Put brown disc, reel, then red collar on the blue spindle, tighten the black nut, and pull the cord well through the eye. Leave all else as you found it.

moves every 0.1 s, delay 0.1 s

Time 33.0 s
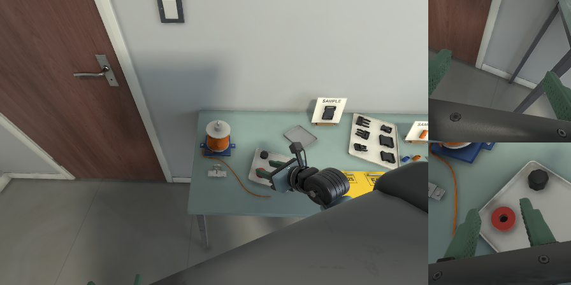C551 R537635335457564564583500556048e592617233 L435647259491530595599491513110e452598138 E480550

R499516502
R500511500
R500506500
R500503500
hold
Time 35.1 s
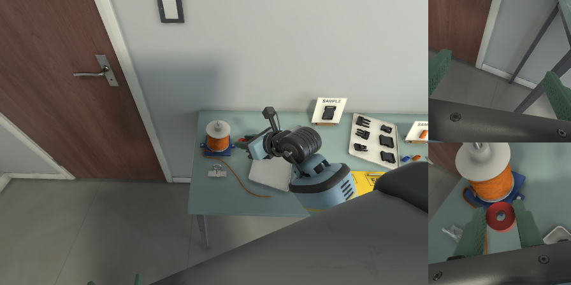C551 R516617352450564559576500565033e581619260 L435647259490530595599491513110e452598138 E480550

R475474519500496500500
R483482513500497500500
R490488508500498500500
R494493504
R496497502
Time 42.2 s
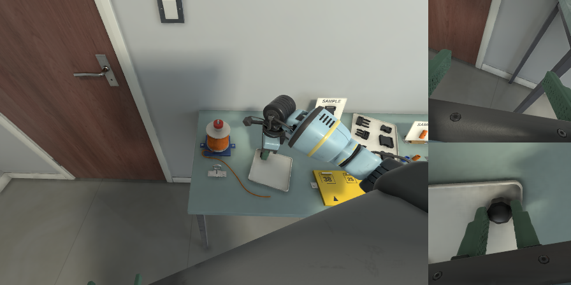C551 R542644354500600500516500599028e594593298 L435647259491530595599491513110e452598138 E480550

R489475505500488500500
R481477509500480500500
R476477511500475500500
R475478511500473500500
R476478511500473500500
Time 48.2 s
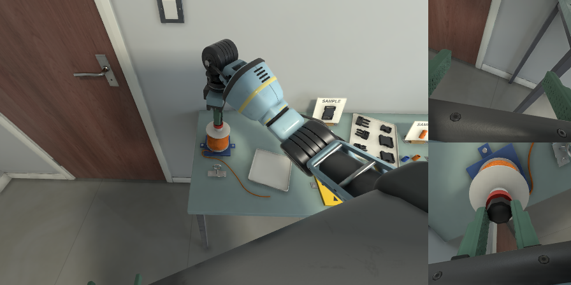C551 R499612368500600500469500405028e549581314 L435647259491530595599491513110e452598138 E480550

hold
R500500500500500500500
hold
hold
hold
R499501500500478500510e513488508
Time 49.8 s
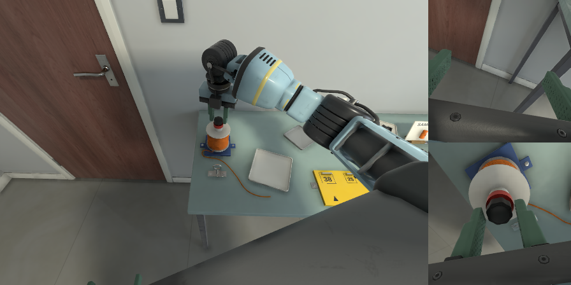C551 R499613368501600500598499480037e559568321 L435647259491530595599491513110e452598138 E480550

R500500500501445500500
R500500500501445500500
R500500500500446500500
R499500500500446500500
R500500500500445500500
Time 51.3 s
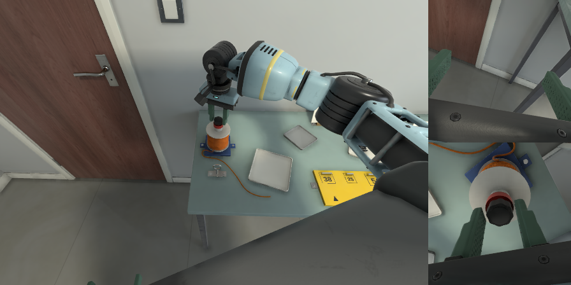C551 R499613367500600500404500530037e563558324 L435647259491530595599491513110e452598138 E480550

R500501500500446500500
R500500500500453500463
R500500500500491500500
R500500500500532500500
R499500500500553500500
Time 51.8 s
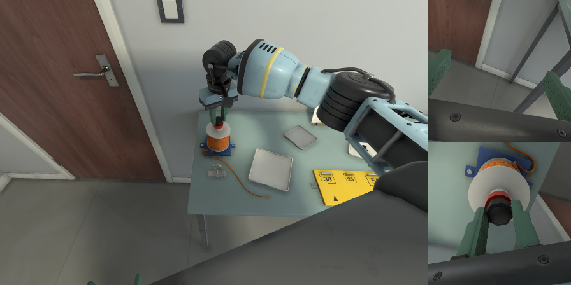C551 R499613368500600499409500458028e562557324 L435647259491530595599491513110e452598138 E480550

R499500500500557500500
R499500500500556500500
R499500500500556500500
R499500500500557500500e499507498
R499500500500557500500
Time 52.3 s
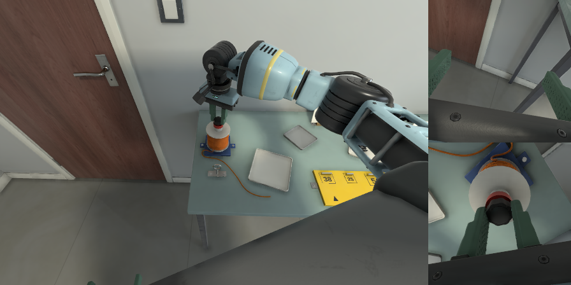C551 R499613368500600500416500555028e562559323 L435647259491530595599491513110e452598138 E480550

R499500500500557500500
R499501500500556500500
R500501500500556500500
R500501500500556500500
R500501500500557500500
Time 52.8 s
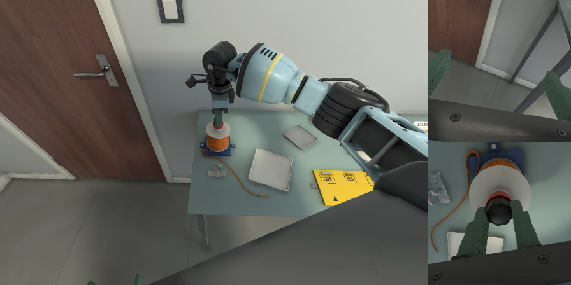C551 R499614368500600501505499600028e562562323 L435647259491530595599491513110e452598138 E480550

R500501500500557500500
R500501500500557500500
R500501500500557500500
R500501500500557500500e496510497
R500501500500557500500
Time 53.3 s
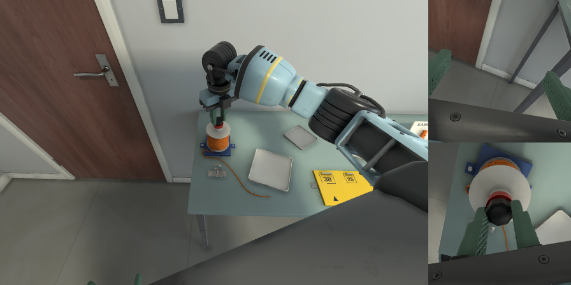C551 R499614368501600501589499545028e561565322 L435647259491530595599491513110e452598138 E480550

R500501500500556500500
R500501500500556501500
R500501500500556501500
R500501500499557500500
R500501500500557500500
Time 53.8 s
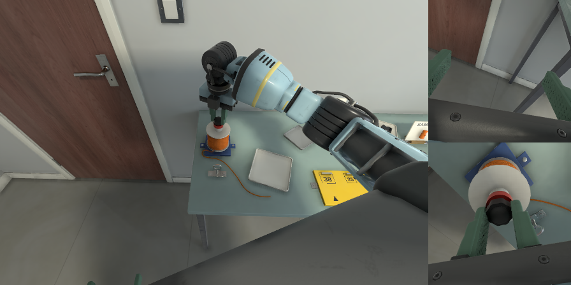C551 R499614368501600500584500446028e559569320 L435647259491530595599491513110e452598138 E480550

R500501500500557500500
R500501500500557500500
R500501500500555500500
R500501500500547500500
R500501500500539500500e495509496
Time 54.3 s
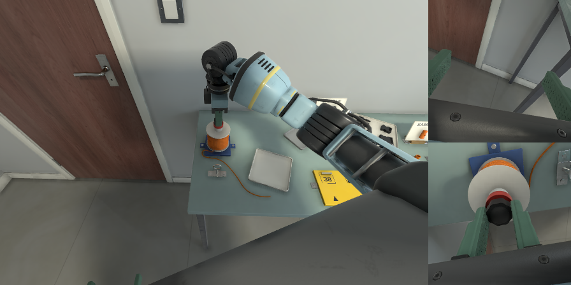C551 R499614368501600500495500400028e557573319 L435647259491530595599491513110e452598138 E480550

R500501500500535500500e491513493
R500502500500524500500e490514493
R500502499500510500500
R500502499500502500500
hold
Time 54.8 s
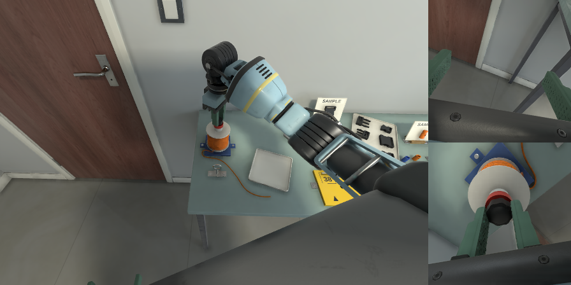C551 R499613368500600500447500415028e553578317 L435647259491530595599491513110e452598138 E480550

R500500500500500500500
hold
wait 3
R500501500500477500510
R500501500500455500509
R500501500500447500500
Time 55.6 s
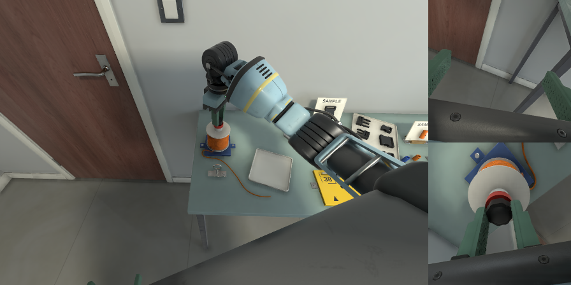C551 R499613368500600500458500409030e554577317 L435647259491530595599491513110e452598138 E480550

R500500500500447500500e510487506
R500499500500447500500
R500499500500447500500
R500500500500446501500
R500500500500446501500
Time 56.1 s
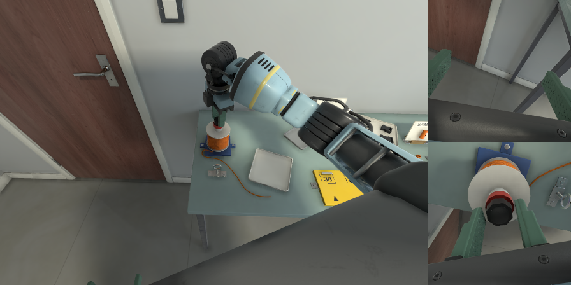C551 R499614367501600500552500414037e558571320 L435647259491530595599491513110e452598138 E480550

R500499500500447500500
R500500500500447500500
R500500500500446500500
R500500500500446500500
R500499500500446500500
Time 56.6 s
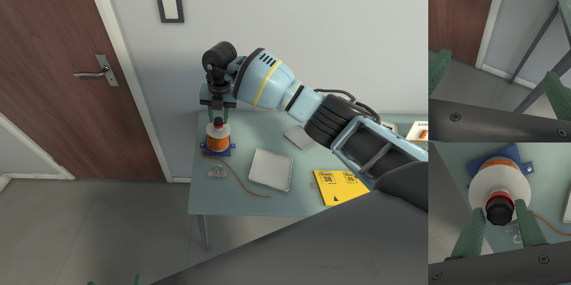C551 R499614367501600500600499496037e560567321 L435647259491530595599491513110e452598138 E480550

R500499501500447500500
R500500500500447501500
R499500500500447501500
R500500500501447500500
R500500500501447500500
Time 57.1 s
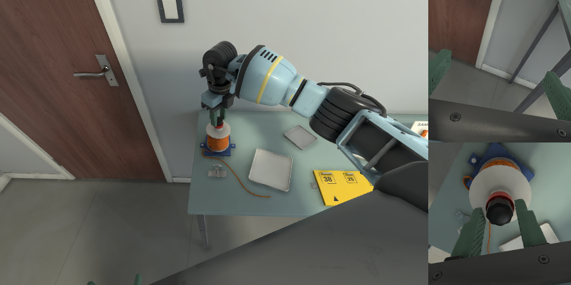C551 R499613367500600500558500582037e561564322 L435647259491530595599491513110e452598138 E480550

R500500500500446500500
R500499500500446500500
R500500500500446500500
R500500500500447500500
R500500500500447500500
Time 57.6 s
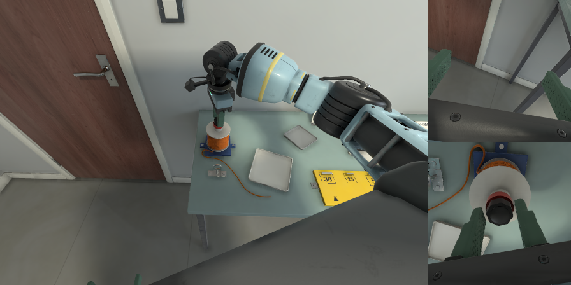C551 R499613367500600501463499593037e563561323 L435647259491530595599491513110e452598138 E480550

R500500500500447500500
R500500500500446500500
R500499500500446500500
R500499500500447500500
R500500500500446500500
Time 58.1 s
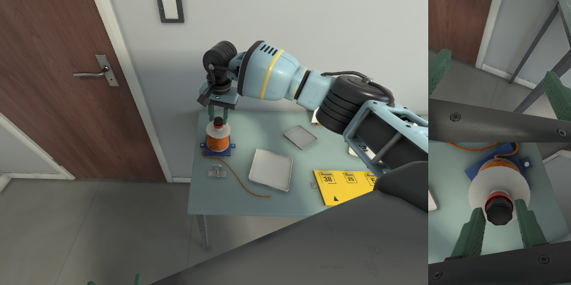C551 R499613367500600500402500520037e563558324 L435647259491530595599491513110e452598138 E480550

R500500500500447500500
R500500500500454500463
R500500500500492500500
R500500500500532500500
R499500500500553500500
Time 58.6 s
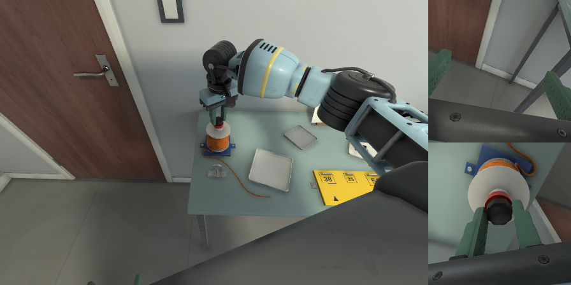C551 R499613367500600499413500451029e563557324 L435647259491530595599491513110e452598138 E480550

R499500500500557500500
R499500500500557500500
R499500500500556500500
R499500500500556500500
R499500500500557500500e499508498
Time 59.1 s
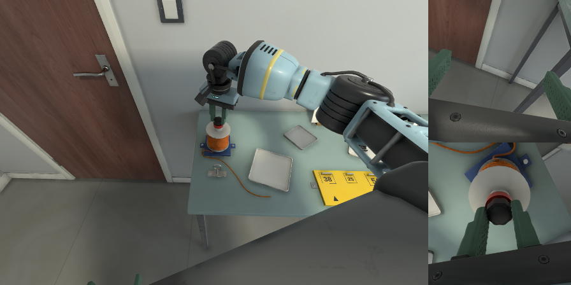C551 R499613367500600500412500548028e563559323 L435647259491530595599491513110e452598138 E480550

R500500500500557500500
R500500500500557500500
R500500500500556500500
R499500500500556500500
R500500500499557501500
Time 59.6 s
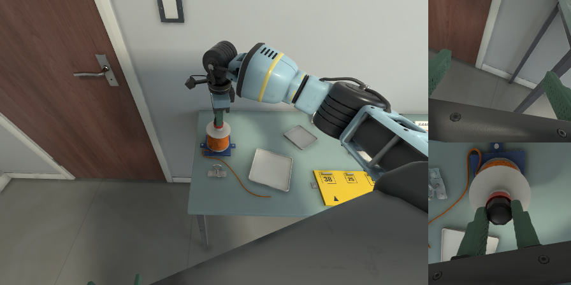C551 R499613367500600501497499600028e562562323 L435647259491530595599491513110e452598138 E480550

R500500500500557501500
R500500500500557500500
R500500500499557500500
R500500500499557500500
R500501500500556500500
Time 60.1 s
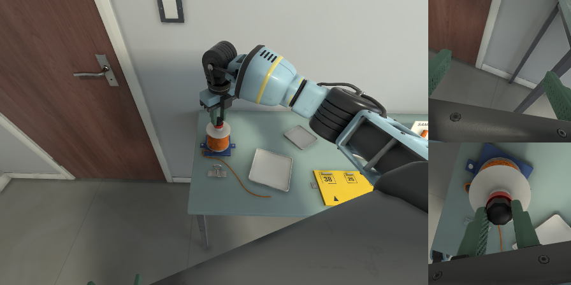C551 R499613367500600501579499561028e561565322 L435647259491530595599491513110e452598138 E480550

R500501500500556500500
R500501500500557500500e496510496
R500501500500557500500
R500501500500557500500
R500501500500557500500
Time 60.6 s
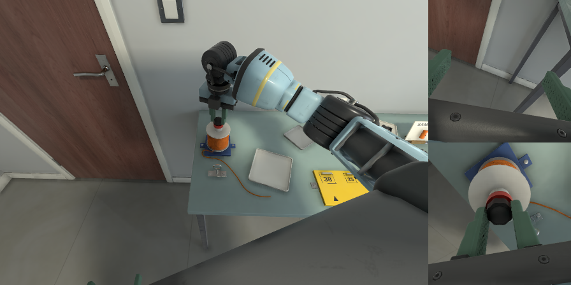C551 R499613368501600500588499453028e559569321 L435647259491530595599491513110e452598138 E480550

R500501500500557500500
R500501500500556500500
R500501500500556500500
R500501500500557500500
R500501500500553500500
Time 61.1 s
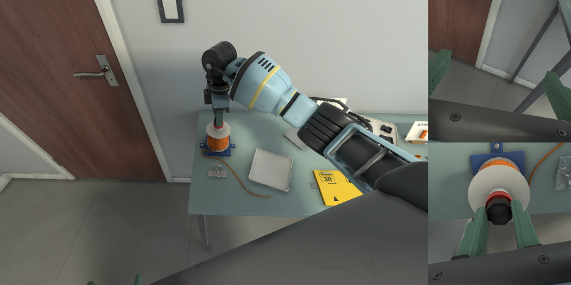C551 R499613368501600500503500400028e557573319 L435647259491530595599491513110e452598138 E480550

R500501500500533500500
R500501500500512500500
hold
hold
R500501500500478500510
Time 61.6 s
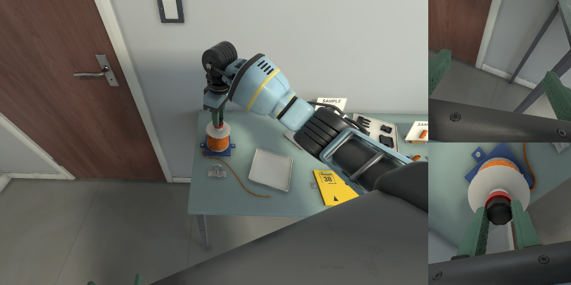C551 R499613368500600500454500411028e556575318 L435647259491530595599491513110e452598138 E480550

R500501500500456500509
R500500500500448500500
R500499500500447501500
R500499500500447501500
R500500500500447500500
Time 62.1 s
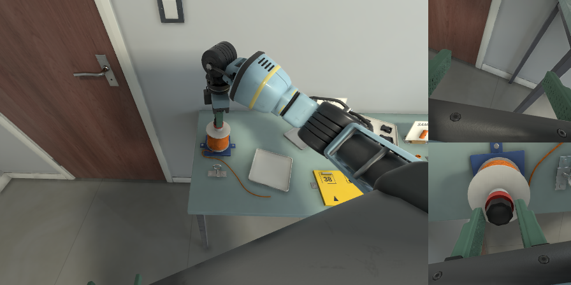C551 R499614367500600500523500403037e558571320 L435647259491530595599491513110e452598138 E480550

R500499500501447500500
R500500500500447500500
R500499501500447500500e502496501
R500499500500447500500
R500500500500447500500
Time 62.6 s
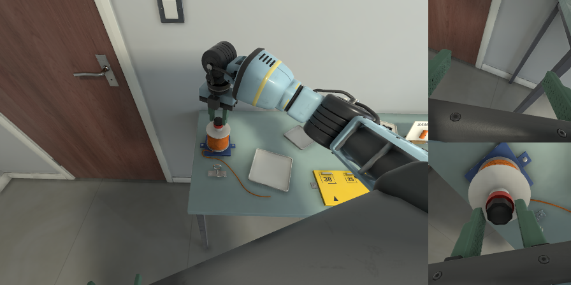C551 R499613368501600500594499465037e559568321 L435647259491530595599491513110e452598138 E480550

R500500500500447500500
R500500500500447501500
R500500500500447501500
R500500500501447500500
R499499500501447500500
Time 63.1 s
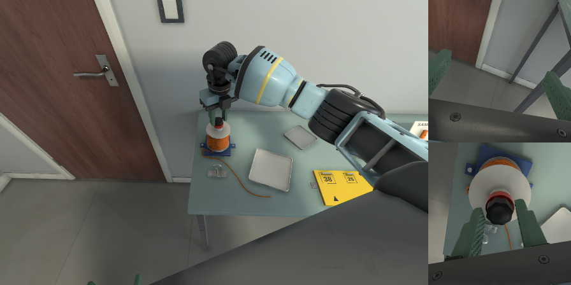C551 R499614367500600500581500559037e561565322 L435647259491530595599491513110e452598138 E480550

R500499500500447500500
R500500500500447500500
R500500501500447500500
R500500500500447500500
R500500500500447500500
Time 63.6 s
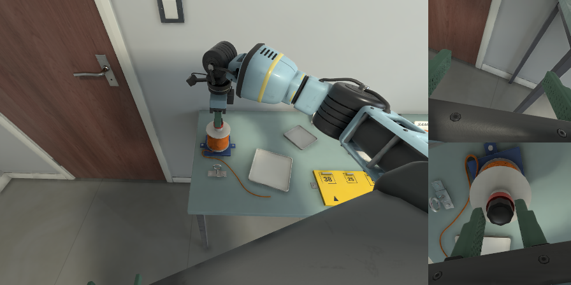C551 R499613367500600501496499600037e562561323 L435647259491530595599491513110e452598138 E480550

R500500500500446500500
R500499500500447500500
R500500500500447500500
R500500500500447500500
R500500500500447500500
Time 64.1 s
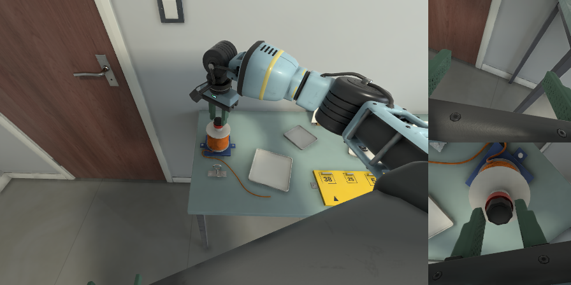C551 R499613367500600500415500552037e563559323 L435647259491530595599491513110e452598138 E480550

R499499500500447500500
R500500500500447500500
R500500500500447500500
R500500500500454500463
R500500500500492500500
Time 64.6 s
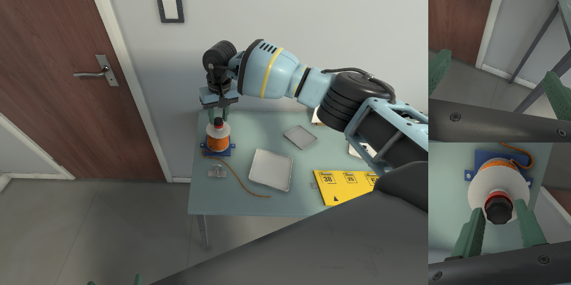C551 R499613367500600499409500458037e563557324 L435647259491530595599491513110e452598138 E480550

R500500500500532500500
R499500500500553500500
R499500500500557500500
R499500500500557500500
R499500500500556500500
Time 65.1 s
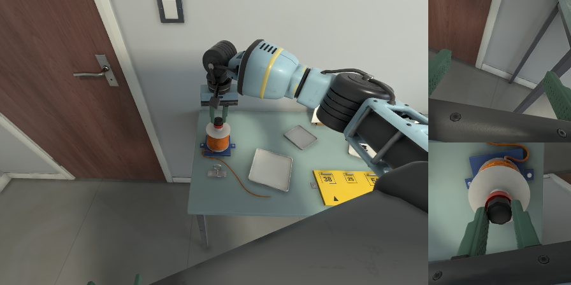C551 R499613368500600500400500503028e563557324 L435647259491530595599491513110e452598138 E480550

R499500500500556500500
R499500500500556500500
R499500500500557500500e499508498
R499500500500557500500
R499500500500556500500
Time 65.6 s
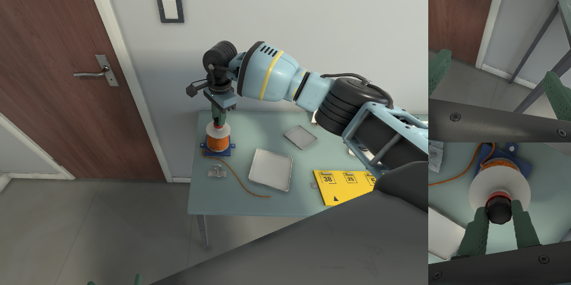C551 R499613367500600500453500588028e563560323 L435647259491530595599491513110e452598138 E480550

R499500500500557500500
R499500500500556500500
R499500500500556500500
R500500500500556501500
R500500500500557501500
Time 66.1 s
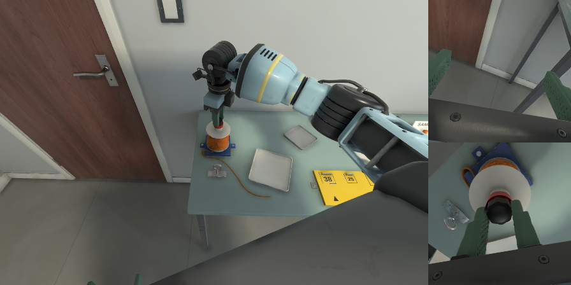C551 R499613367501600501552499585028e562563322 L435647259491530595599491513110e452598138 E480550

R500501500499557500500
R500501500499557500500
R500501500500557501500
R500501500500557501500
R500501500500557500500e495510496
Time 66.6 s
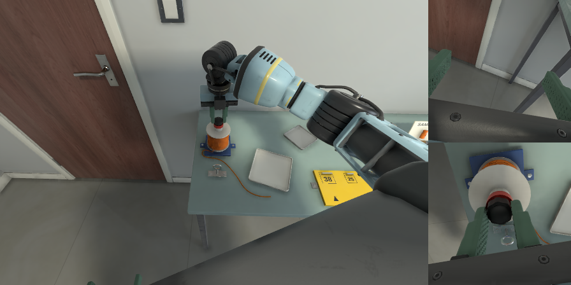C551 R499613367501600500600499497028e561566322 L435647259491530595599491513110e452598138 E480550

R500501500500556500500
R500501500500556500500
R500501500500556500500
R500501500500557501500
R500501500500557501500
